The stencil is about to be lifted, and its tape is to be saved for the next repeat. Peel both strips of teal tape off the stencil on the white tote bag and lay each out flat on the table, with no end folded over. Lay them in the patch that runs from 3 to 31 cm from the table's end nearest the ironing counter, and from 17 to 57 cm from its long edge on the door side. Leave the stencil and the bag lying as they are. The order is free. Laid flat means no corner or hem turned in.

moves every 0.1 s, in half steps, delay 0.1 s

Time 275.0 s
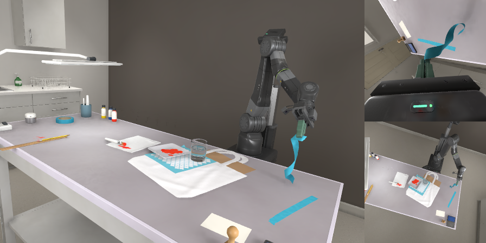C514 R615563471467568435565567536001e616474583

hold
hold
hold
hold
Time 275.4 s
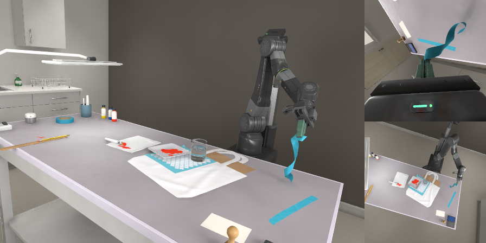C514 R615563471467568435565567536001e616474583

hold
hold
hold
hold
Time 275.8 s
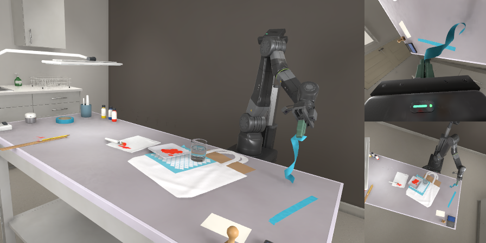C514 R615563471467568435565567536001e616474583

hold
hold
hold
hold
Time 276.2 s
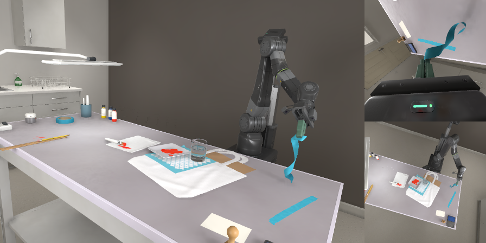C514 R615563471467568435565567536001e616474583

hold
R491494495498502499500
R485490489
R483492487
R485496487
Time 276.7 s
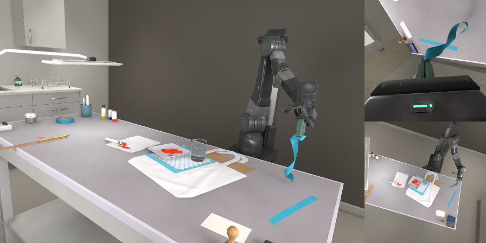C514 R614562470466568435565567535001e616474583

R486502490
R490506493
R495510496
R498512499
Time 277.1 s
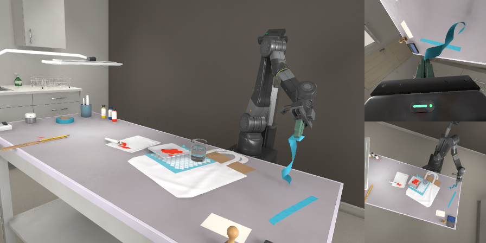C514 R611562467466568434566567535001e616475581

R498512499
R499512498
R501510496
R502508494
